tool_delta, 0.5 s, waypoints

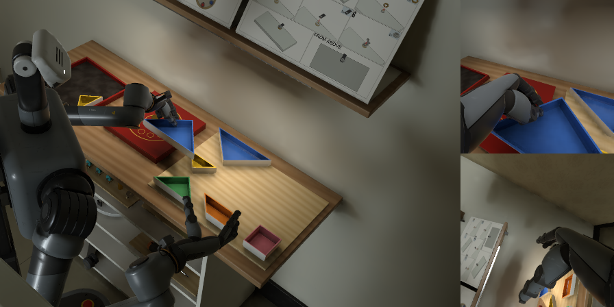R 74 993 836, 11 -13 99, 95 31 -7, 96, tips 17 -13 122, 29 106 123, 6 107 125, -18 107 121. L -37 1282 1452, 54 84 -9, 2 -11 -99, 0, tips 16 -40 123, 24 -53 124, 6 -54 125, -14 -42 57. Base. Camera 1399, 8 69 71, 99 -12 0

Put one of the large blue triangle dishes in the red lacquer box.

R500500500500500500500 L385367404500500500500t508462478i498520490m500520489r500501501 B500500500
